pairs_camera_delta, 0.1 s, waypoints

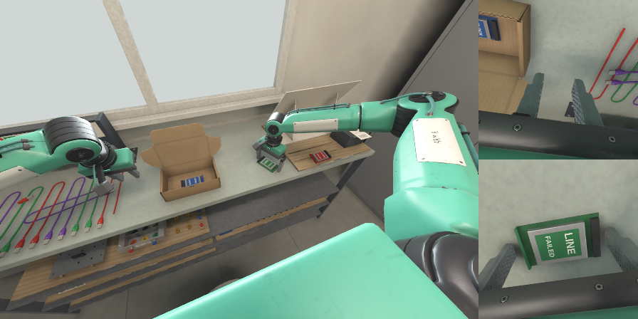R 138 15 748, -1 71 71, -72 -50 49, 110. L -350 52 504, -11 43 89, -95 22 -22, 35. Base. Head -20 45. Camera 1355, 0 -70 -71

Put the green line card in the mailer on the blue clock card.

R: position x=+0 y=+0 z=+0 grip=-6 | L: position x=-1 y=+0 z=+0 rotation rx=+0.5 ry=+0.0 rz=+0.0 | base forward=+0 left=+1 turn_left=+0.0 | head pan=+0.2 tilt=+0.0
